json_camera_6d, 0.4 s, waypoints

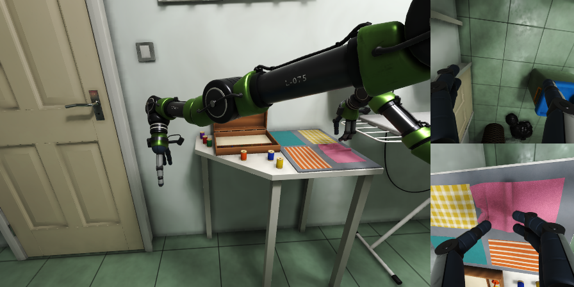R 556 -38 904, 3 84 54, 8 54 -84, 33, tips 0 -26 144, 12 24 148, -12 24 148. L -191 103 761, 4 92 38, 7 38 -92, 126, tips 0 75 145, 12 -74 147, -12 -74 147. Base. Camera 1200, -4 -92 -39
{"right": {"position": [0.556, -0.038, 0.904], "rotation": [0.997, -0.065, 0.051, 0.078, 0.535, -0.841], "gripper": 0.033, "thumb": [0.000, -0.026, 0.144], "index": [0.012, 0.024, 0.148], "middle": [-0.012, 0.024, 0.148]}, "left": {"position": [-0.191, 0.103, 0.761], "rotation": [0.997, -0.064, 0.049, 0.070, 0.381, -0.922], "gripper": 0.126, "thumb": [0.000, 0.075, 0.145], "index": [0.012, -0.074, 0.147], "middle": [-0.012, -0.074, 0.147]}, "base": [0.000, 0.000, 0.000]}

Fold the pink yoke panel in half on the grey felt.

{"right": {"position": [0.556, 0.020, 0.921], "rotation": [0.997, -0.063, 0.052, 0.072, 0.381, -0.922], "gripper": 0.032, "thumb": [0.000, -0.025, 0.145], "index": [0.012, 0.024, 0.147], "middle": [-0.012, 0.023, 0.147]}, "left": {"position": [-0.191, 0.103, 0.761], "rotation": [0.997, -0.064, 0.049, 0.070, 0.381, -0.922], "gripper": 0.126, "thumb": [0.000, 0.075, 0.145], "index": [0.012, -0.074, 0.147], "middle": [-0.012, -0.074, 0.147]}, "base": [0.000, 0.000, 0.000]}
